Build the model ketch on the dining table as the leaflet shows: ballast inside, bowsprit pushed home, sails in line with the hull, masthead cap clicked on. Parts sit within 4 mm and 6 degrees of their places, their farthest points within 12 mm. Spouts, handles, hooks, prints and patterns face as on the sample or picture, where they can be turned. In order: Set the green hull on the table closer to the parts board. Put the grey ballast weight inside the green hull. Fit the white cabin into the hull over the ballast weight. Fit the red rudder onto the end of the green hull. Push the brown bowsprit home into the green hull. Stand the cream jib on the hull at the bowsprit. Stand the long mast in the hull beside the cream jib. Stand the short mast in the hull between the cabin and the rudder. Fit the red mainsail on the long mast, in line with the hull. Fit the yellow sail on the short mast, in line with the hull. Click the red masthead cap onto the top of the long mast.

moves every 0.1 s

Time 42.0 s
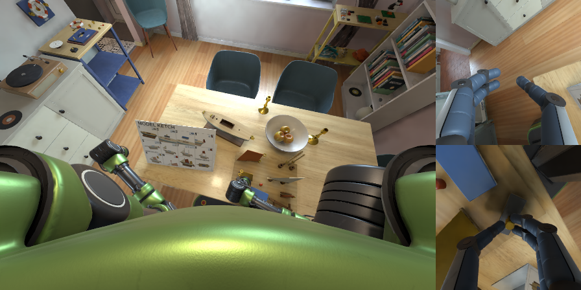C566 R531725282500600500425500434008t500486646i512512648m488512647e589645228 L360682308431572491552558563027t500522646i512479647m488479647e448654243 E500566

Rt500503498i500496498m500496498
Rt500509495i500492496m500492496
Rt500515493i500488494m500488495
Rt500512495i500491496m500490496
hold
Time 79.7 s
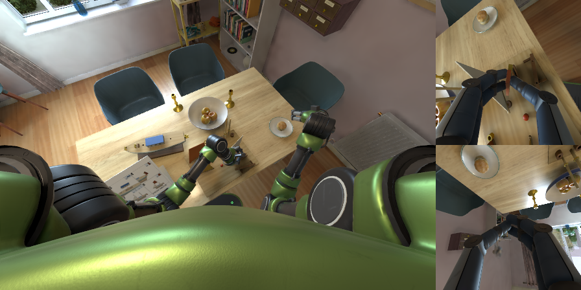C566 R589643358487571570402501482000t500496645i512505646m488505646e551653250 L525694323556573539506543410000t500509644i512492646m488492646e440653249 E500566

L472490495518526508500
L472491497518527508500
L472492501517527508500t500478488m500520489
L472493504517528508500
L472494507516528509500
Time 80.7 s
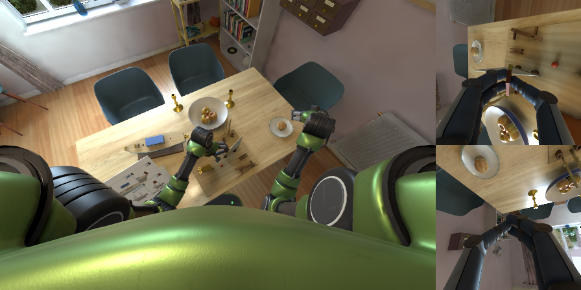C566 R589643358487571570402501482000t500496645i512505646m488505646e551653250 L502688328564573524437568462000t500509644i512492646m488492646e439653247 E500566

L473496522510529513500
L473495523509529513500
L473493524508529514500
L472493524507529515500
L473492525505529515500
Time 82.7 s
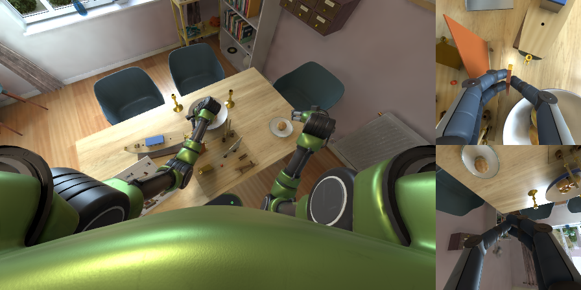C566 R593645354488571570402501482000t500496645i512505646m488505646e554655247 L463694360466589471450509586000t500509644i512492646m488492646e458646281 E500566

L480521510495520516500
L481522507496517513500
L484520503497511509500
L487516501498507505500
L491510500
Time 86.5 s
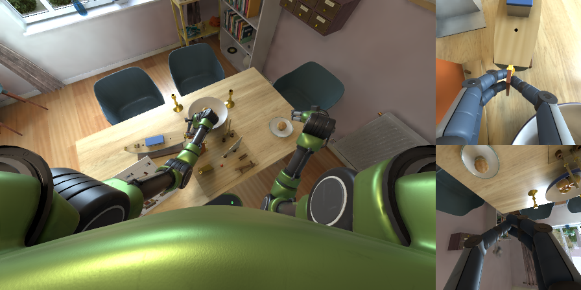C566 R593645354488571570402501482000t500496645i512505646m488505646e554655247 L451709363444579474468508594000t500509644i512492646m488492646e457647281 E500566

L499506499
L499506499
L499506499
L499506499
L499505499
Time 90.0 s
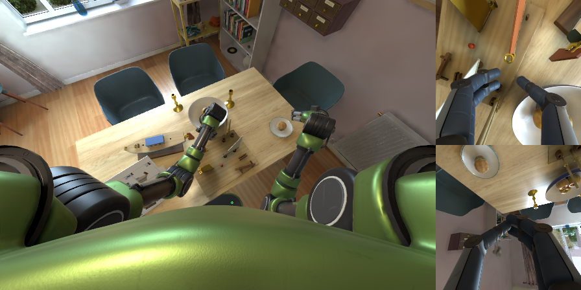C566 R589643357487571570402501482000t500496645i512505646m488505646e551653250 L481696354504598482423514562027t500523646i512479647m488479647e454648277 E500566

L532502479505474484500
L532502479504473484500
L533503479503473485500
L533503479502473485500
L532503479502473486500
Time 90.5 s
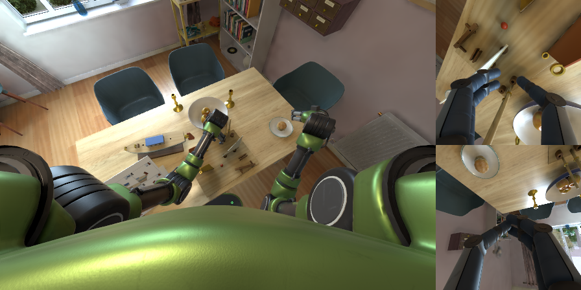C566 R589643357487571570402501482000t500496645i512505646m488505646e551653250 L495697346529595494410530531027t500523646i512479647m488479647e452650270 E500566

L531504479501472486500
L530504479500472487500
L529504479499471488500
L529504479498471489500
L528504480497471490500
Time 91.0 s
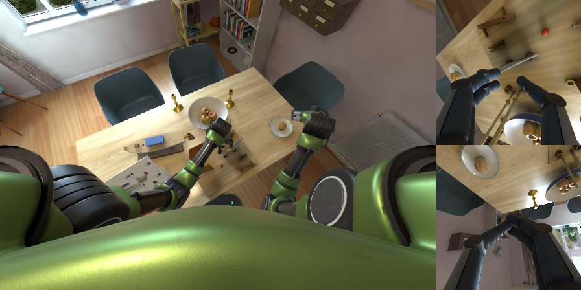C566 R589643357487571570402501482000t500496645i512505646m488505646e551653250 L508699338545589509411545494027t500523646i512479647m488479647e451651264 E500566

L528504481496471490500
L527505482495471491500
L526506482495470493500
L525506482494470494500
L524506483493470495500
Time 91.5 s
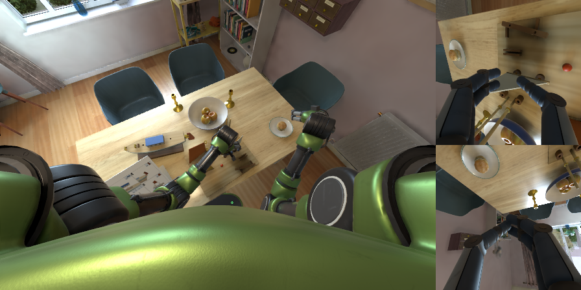C566 R589643358487571570402501482000t500496645i512505646m488505646e551653250 L520701331547585523427552456027t500523646i512479647m488479647e450652261 E500566

L523506484492471496500
L522507484491471497500
L522507484490471499500
L521507484489471500500
L520507485488471501500
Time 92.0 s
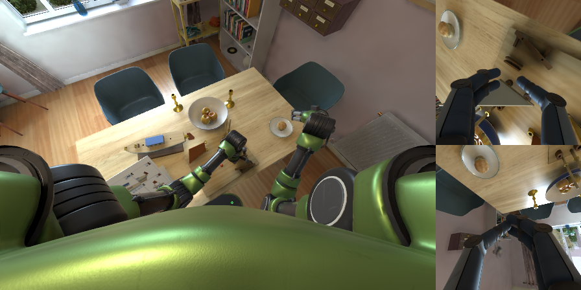C566 R589643358487571570402501482000t500496645i512505646m488505646e551653250 L529704325538588530453546424027t500523646i512479647m488479647e454651262 E500566

L520507486487472502500
L519507487487472504500
L519508487486473505500
L519509488486474506500
L520510490485474507500
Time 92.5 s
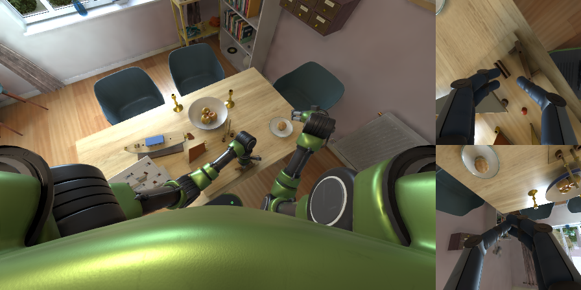C566 R589643358487571570402501482000t500496645i512505646m488505646e551653250 L537708320522595524485528405027t500523646i512479647m488479647e461649266 E500566

L519511492485474508500
L519513493484475508500
L518516495484476508500
L516518496485478508500
L513521498487481507500
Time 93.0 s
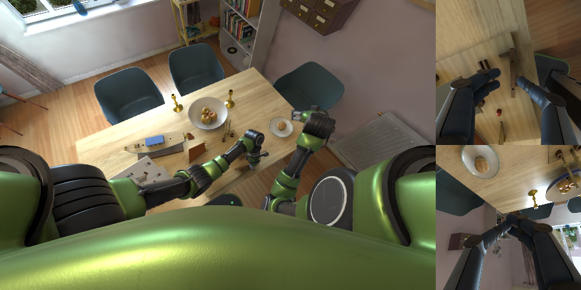C566 R589643358487571570402501482000t500496645i512505646m488505646e551653250 L544715318504600507516506402027t500523646i512479647m488479647e473643276 E500566

L509522498490486505500
L505521499494491503500
L502517499497495502500
L500511499
hold
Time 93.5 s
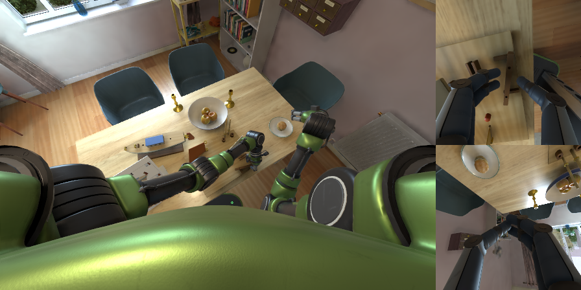C566 R589643357487571570402501482000t500496645i512505646m488505646e550653250 L546722318499600500527500404027t500523646i512479647m488479647e480637282 E500566

hold
hold
hold
L499504499500500499500
L499508499
L499513499
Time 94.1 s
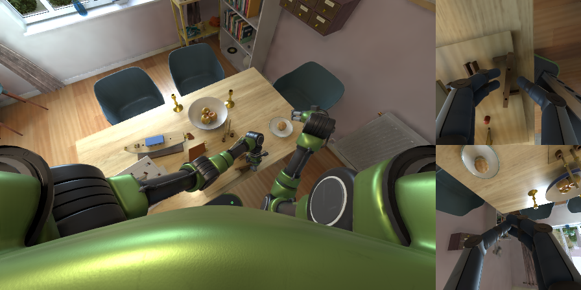C566 R589643357487571570402501482000t500496645i512505646m488505646e551653250 L546724318500600500527500404027t500523646i512479647m488479647e480637282 E500566

L500515499500500499500
L499515499
L499513499
L499511499
L499508499
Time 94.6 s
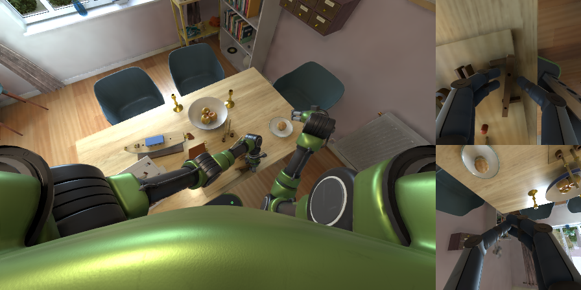C566 R589643357487571570402501482000t500496645i512505646m488505646e550653250 L546730318501600500527499404027t500523646i512479647m488479647e483634285 E500566

hold
hold
hold
Lt500495500i500504500m500504500
Li500505500m500505500
Lt500494500i500505500
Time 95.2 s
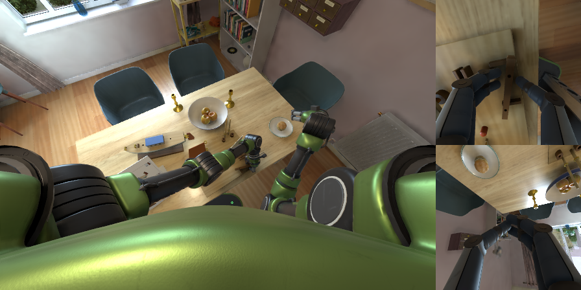C566 R589643357487571570402501482000t500496645i512505646m488505646e550653250 L546731318501600500527499404022t500520646i512481647m488481647e484633285 E500566

Lt500494500i500505500m500505500
Lt500494500i500505500m500505500
Lt500494500i500505500m500505500
Lt500494500i500505500m500505500
Lt500498500i500501500m500501500
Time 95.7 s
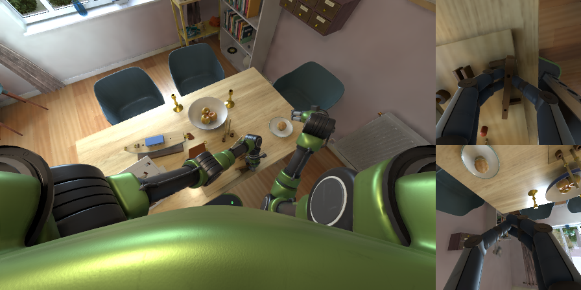C566 R589643357487571570402501482000t500496645i512505646m488505646e550653250 L546731318501600500527499404009t500513647i512486647m488487647e484633285 E500566

Lt500487494i500510496m500510496
Lt500475485i500520490m500519490
Lt500468478i500527486m500526486
Lt500470480
Li500527486m500527486
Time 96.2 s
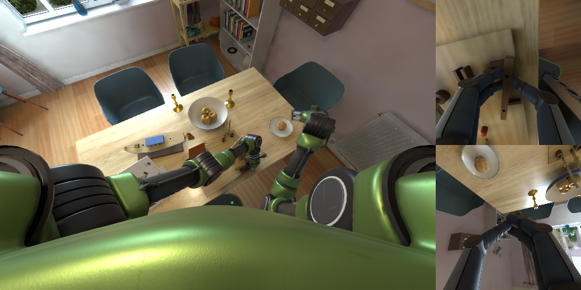C566 R589643357487571570402501482000t500496645i512505646m488505646e550653250 L546731318501600500527499404006t500510644i512487647m488487646e484633285 E500566

Lt500471482
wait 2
L499495499
L499490499
L498483499500499500500
L497477500501498500500
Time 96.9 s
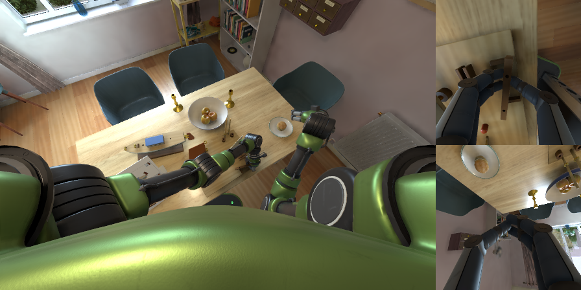C566 R589643357487571570402501482000t500496645i512505646m488505646e550653250 L546728318501600500527499404006t500510644i512487647m488487646e482635284 E500566

L490468503500495501500
L481461506500491501500
L470456511500485502500
L460454515500480503500t500472483i500528485
L453453518500477504500
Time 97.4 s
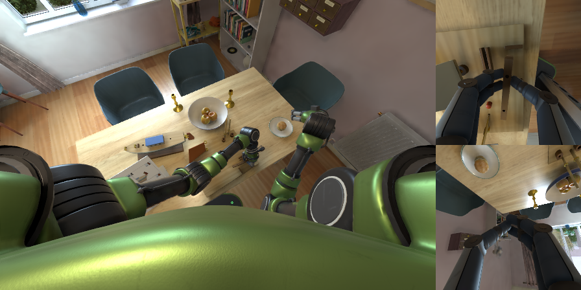C566 R589643357487571570402501482000t500496645i512505646m488505646e550653250 L538713321499600500541500409006t500510644i512487647m488487646e470643278 E500566

L450455520500476504500
L449458523501475504500
L449463526502475504500
L451468531502475503500
L453473534502476503500
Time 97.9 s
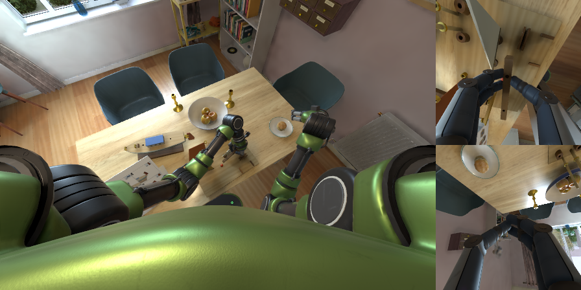C566 R589643357487571570402501482000t500496645i512505646m488505646e551653250 L518697331494600500570504428006t500510644i512487647m488487646e459648274 E500566

L454479538503476502500
L456483541503476502500
L457487543503475502500
L459489545503475502500
L459491547504476502500
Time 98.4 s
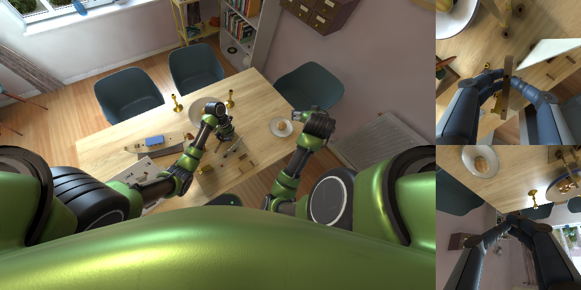C566 R589643357487571570402501482000t500496645i512505646m488505646e551653250 L501690348492600501590508457006t500510644i512487647m488487646e454647278 E500566

L460493548504476502500
L460494550504476502500
L461496550504476502500t500473484m500528485
L462497552505476502500
L463499552505476502500
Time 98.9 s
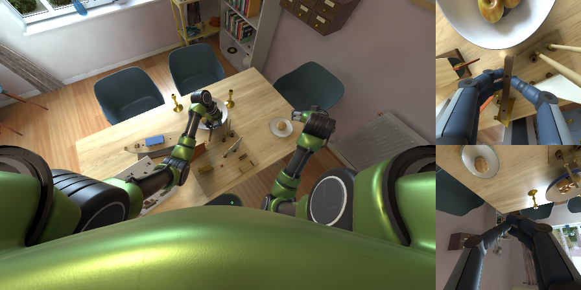C566 R593645354488571570402501482000t500496645i512505646m488505646e554655247 L489690366489599502599512489006t500510644i512487647m488487646e454646285 E500566

L463499553505475501500
L464500553505476501500
L465500552506476501500
L465500551506476502500
L464499550506476501500
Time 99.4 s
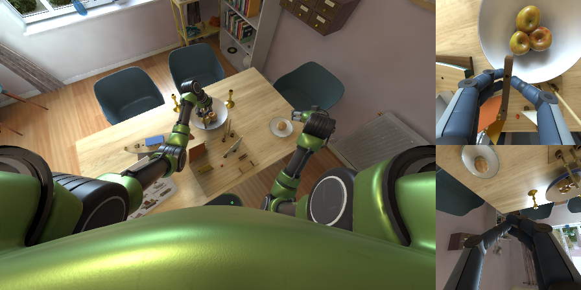C566 R593645354488571570402501482000t500496645i512505646m488505646e554655247 L475690388486599504596513524006t500510644i512487647m488487646e452639296 E500566

L464498548506476501500
L464496543507477501500
L464494538507479501500i500529484
L467493530506482500500
L470492522505485499500
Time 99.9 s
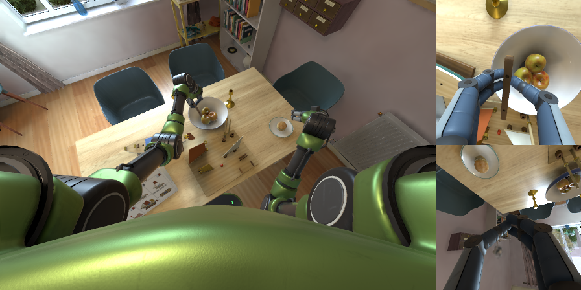C566 R593645354488571570402501482000t500496645i512505646m488505646e554655247 L460689406483598507584511554006t500510644i512487646m488487646e448632306 E500566

L476493514503488499500
L482493509503492499500
L489495504502495500500
hold
hold
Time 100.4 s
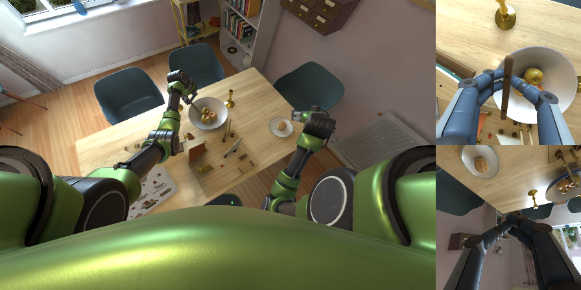C566 R593645354488571570402501482000t500496645i512505646m488505646e555655247 L453687410483598508577508564006t500510644i512487646m488487646e446631308 E500566

hold
L500499499t500473485
hold
B500501503
B501503513
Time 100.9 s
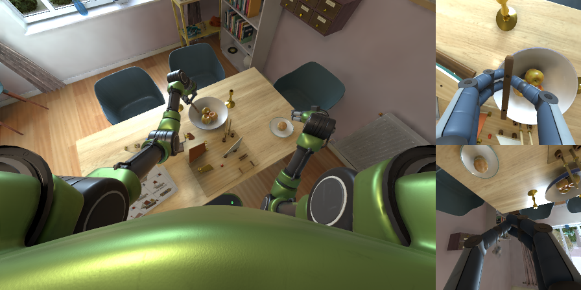C566 R593645355488571570402501482000t500496645i512505646m488505646e554655247 L452687410483598508576508564006t500510644i512487646m488487646e446631308 E500566

B503507528
B505511542
B506514553
B506516563
L498500499500500499500 B506518569
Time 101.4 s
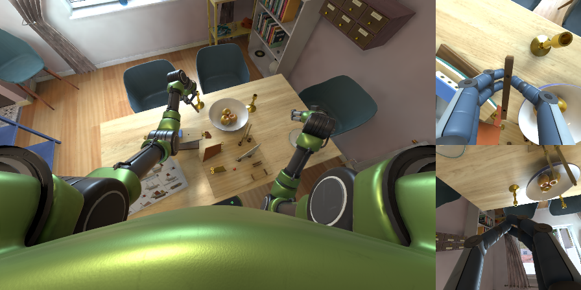C566 R590645359486571569402501479000t500496645i512505646m488505646e556655249 L448687411482598508575508566006t500510644i512487646m488487646e447631309 E500566

B507519572
L500498497 B507518571
B506517568
B505516561
B505513552
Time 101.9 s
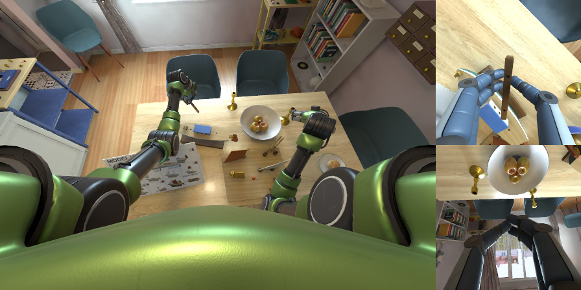C566 R593642360487571569402501480000t500496645i512505646m488505646e558653250 L452685414483598508576507565006t500510644i512487646m488487646e449629311 E500566

B504510540
B503506526
B501503511
hold
L503498498500500501500
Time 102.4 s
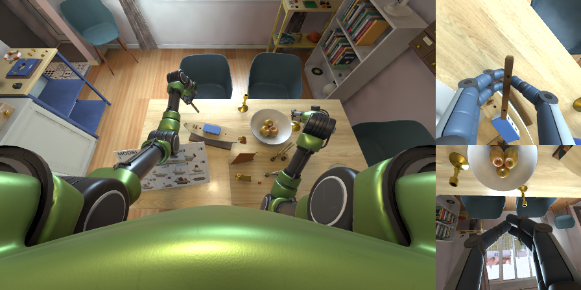C566 R589645355488571570402501483000t500496645i512505646m488505646e550655248 L450687412483598508577508563006t500510644i512487646m488487646e442631309 E500566

hold
Lt500473485m500528484
hold
hold
hold
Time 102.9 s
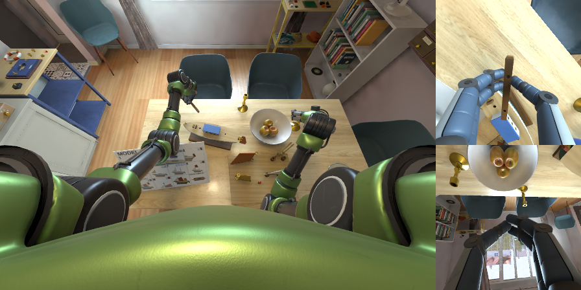C566 R597645354488571570402501482000t500496645i512505646m488505646e558655246 L457687410483598508577508564006t500511645i512488646m488488646e449631307 E500566

hold
hold
R497502501500500503500 L494502497500497500500
R492504504501500506500 L485506495499494499500
R486508507501501511500 L473512490498490498500
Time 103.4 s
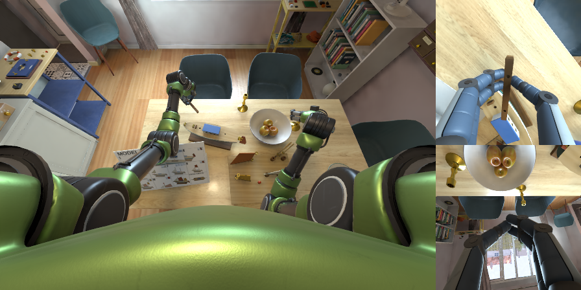C566 R595646355485570570402497482000t500496645i512505646m488505646e558655247 L454688409483598507574508567006t500511645i512488646m488488646e448632307 E500566

R482512508500503515500 L462517486497486497500
R479516508499504519500 L451521482496482497500
R477519507498506521500 L444524478496478496500
R477520506496507522500 L441525475496476496500
R477520505495508523500 L443525474496476496500
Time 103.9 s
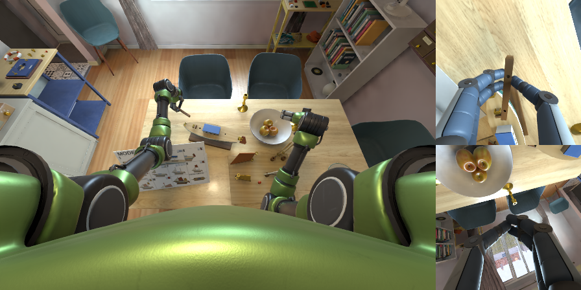C566 R586653358472565570405470490000t500496645i512505646m488505646e558655247 L434698401488599498554509584006t500511645i512488646m488488646e441635302 E500566

R478520503494509523500 L448525473496477496500
R478520502493510522500 L455525474496479496500
R478519502492510522500 L465523476496482497500
R478519502492510522500 L476520479496485497500
R478518501491510521500 L487516484497489498500
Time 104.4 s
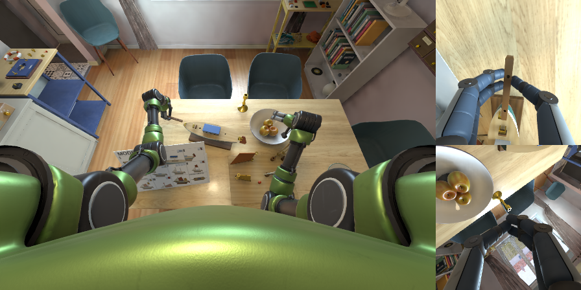C566 R577661360461562569419441507000t500496645i512505646m488505646e559655249 L418707392495599489530512595006t500511645i512488646m488488646e435638297 E500566

R478518500491511521500 L495513488498492498500
R478518500490511520500 L500508493
R478518500490511520500
R477517499490511520500
R477517499489511520500
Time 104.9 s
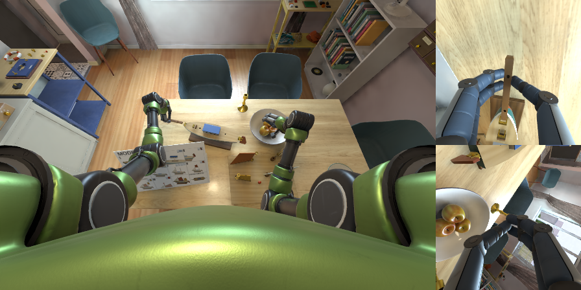C566 R567669360454559567442423527000t500496645i512505646m488505646e559655251 L418710389497599488525513596006t500511645i512488646m488488646e435639296 E500566

R477517498489511519500 Lt500473486i500529483
R477516499488511519500
R477516498488511519500
R477516498488511519500
R478515498488511519500 Lt500471484i500527485
